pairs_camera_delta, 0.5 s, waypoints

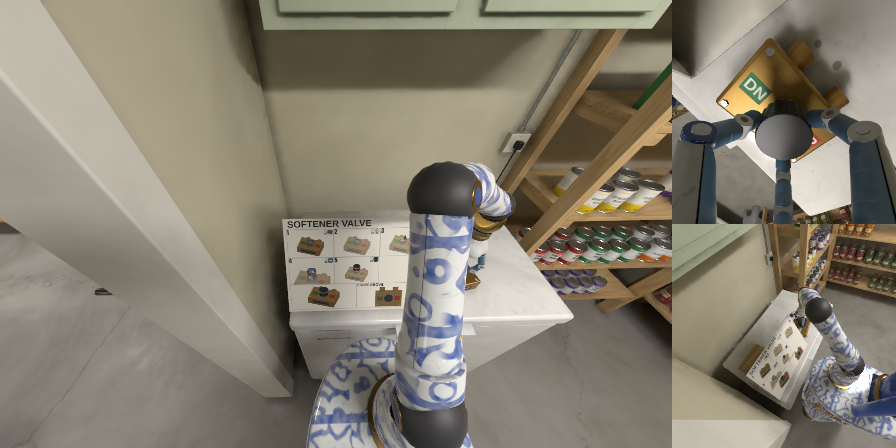R 386 131 725, -2 71 71, 88 -33 35, 52, tips 0 -34 146, 30 17 146, -29 16 146. Base. Camera 703, 0 -70 -71

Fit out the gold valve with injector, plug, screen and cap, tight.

position x=+0 y=-1 z=+1 rotation rx=-0.7 ry=+43.1 rz=+43.4 grip=-15 thumb thumb_x=+0 thumb_y=+20 thumb_z=-7 index index_x=-23 index_y=-14 index_z=-9 middle middle_x=+24 middle_y=-12 middle_z=-10 | base forward=+0 left=+0 turn_left=+0.1
